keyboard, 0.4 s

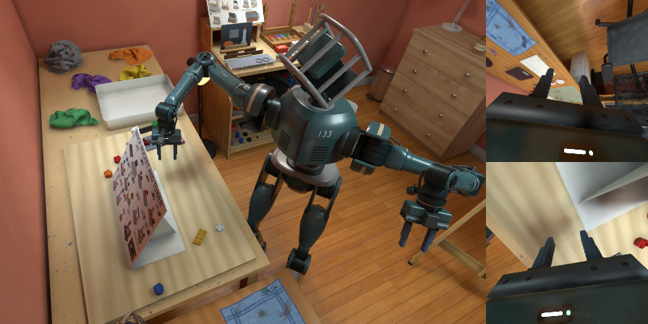R -245 913 922, -4 99 -14, -98 -7 -17, 50. L 542 753 458, -11 88 -46, 97 0 -23, 50. Base. Camera 1037, 5 71 71, 100 -7 0

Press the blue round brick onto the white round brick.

R> d39 f13 s84 k3 e8 j1
